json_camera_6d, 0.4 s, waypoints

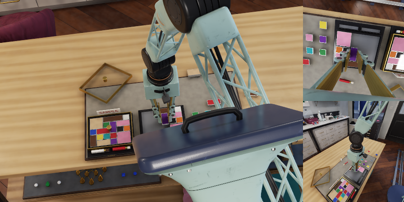R 49 56 1749, 8 59 80, -99 11 2, 25. Base. Camera 2301, -8 -59 -80
{"arm": {"position": [0.049, 0.056, 1.749], "rotation": [0.082, 0.799, -0.596, -0.993, 0.115, 0.017], "gripper": 0.025}, "base": [0.000, 0.000, 0.000]}

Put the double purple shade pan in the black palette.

{"arm": {"position": [0.053, 0.054, 1.755], "rotation": [0.082, 0.800, -0.595, -0.993, 0.114, 0.016], "gripper": 0.021}, "base": [0.000, 0.000, 0.000]}
